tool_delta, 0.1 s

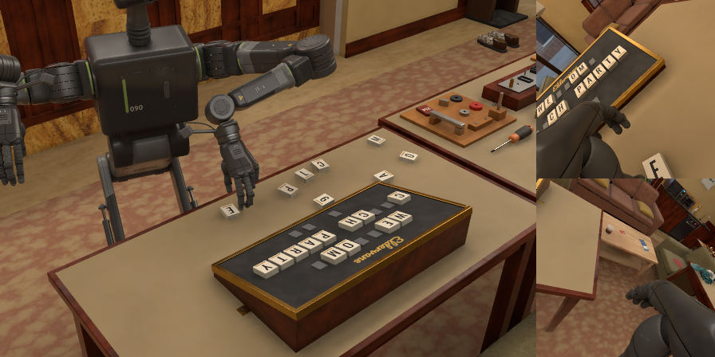R -570 779 1231, 0 100 0, 22 1 -97, 96, tips 15 -12 123, 21 106 124, 4 106 125, -13 107 122, -28 104 102. L -80 923 1311, 1 100 -2, -50 2 87, 67, tips 15 -6 124, 24 -88 126, 6 -87 125, -10 -40 66, -21 -39 60. Base. Camera 996, 0 55 83, 100 0 0

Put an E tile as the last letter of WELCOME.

R500500500 L506525520498500502501t500500500i500500500m500500500r500500499l500500500 B500500500
